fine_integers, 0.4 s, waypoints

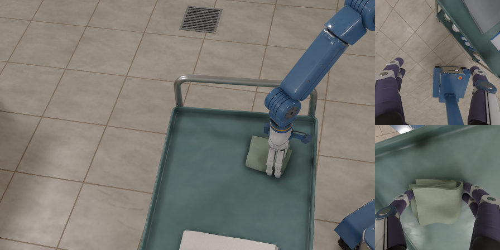R 582 -265 832, -4 -4 -100, 78 62 -5, 98, tips 0 -57 147, 12 58 148, -12 57 148. L 658 225 826, 0 0 -100, 0 -100 0, 126, tips 0 75 145, 12 -74 147, -12 -74 147. Camera 1274 558 2261, -29 -57 -77, -85 52 -7
58209,-26540,83215,-13569,-28167,834,9792,0,-5720,14659,1152,5827,14800,-1152,5735,14769,65830,22490,82598,-31416,-1,54,12610,0,7515,14544,1151,-7409,14652,-1151,-7409,14653

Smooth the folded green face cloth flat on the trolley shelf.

58491,-26273,83309,-13449,-28082,1074,7830,0,-4594,14691,1151,4915,14809,-1152,4799,14778,65842,22564,82556,-31417,-1,31,12610,0,7515,14544,1151,-7409,14652,-1152,-7409,14653
